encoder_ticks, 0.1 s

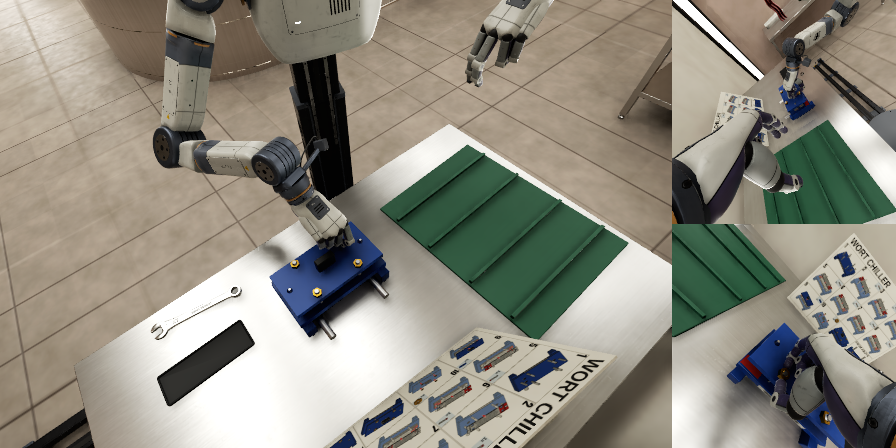R joints 16 32 -35 116 28 -72 13, 474 -118 86, 0 -1 -100, 85 53 -1, 10, tips 19 29 106, 18 63 108, 7 45 63, -10 41 57, -22 40 52. L joints 107 83 -95 129 114 -64 -25, 387 243 347, 0 0 -100, -37 93 0, 70, tips 15 -5 125, 24 -89 125, 6 -89 125, -10 -40 66, -22 -40 59. Torso joints 839. Base. Camera 898 -171 745, -57 9 -82, 29 95 -10
2229,2409,1648,3372,2372,1229,2193,10,19,29,106,18,63,108,7,45,63,-10,41,57,-22,40,52,3260,2992,971,3511,3341,1323,1767,70,15,-5,125,24,-89,125,6,-89,125,-10,-40,66,-22,-40,59,839,0,0,2048

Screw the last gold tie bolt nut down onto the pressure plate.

2324,2478,1595,3286,2683,1300,1840,14,17,27,106,17,67,107,7,44,69,-10,40,60,-21,39,57,3260,2994,971,3510,3342,1323,1764,70,15,-5,125,24,-90,125,6,-90,125,-10,-40,66,-22,-40,59,839,0,0,2048
